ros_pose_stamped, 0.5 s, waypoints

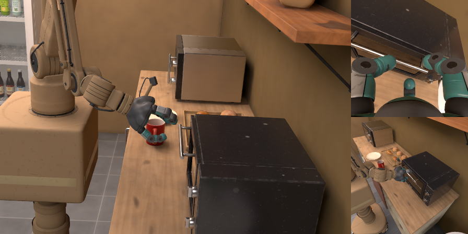R 434 -303 1207, 90 4 -44, -2 -99 -11, 50, tips 0 -35 119, 31 18 119, -31 18 119. Camera 410 -1513 1723, 4 93 -37, 100 -2 6
pose: {position: {x: 0.4337, y: -0.3034, z: 1.2070}, orientation: {x: -0.849, y: 0.035, z: -0.525, w: 0.043}}
gripper: {position: 0.0500}
thumb: {thumb_x: 0.0000, thumb_y: -0.0350, thumb_z: 0.1189}
index: {index_x: 0.0308, index_y: 0.0178, index_z: 0.1191}
middle: {middle_x: -0.0308, middle_y: 0.0178, middle_z: 0.1191}

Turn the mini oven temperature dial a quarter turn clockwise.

pose: {position: {x: 0.4297, y: -0.4709, z: 1.1889}, orientation: {x: -0.707, y: -0.003, z: -0.707, w: 0.001}}
gripper: {position: 0.0493}
thumb: {thumb_x: 0.0000, thumb_y: -0.0348, thumb_z: 0.1194}
index: {index_x: 0.0306, index_y: 0.0178, index_z: 0.1192}
middle: {middle_x: -0.0305, middle_y: 0.0178, middle_z: 0.1191}
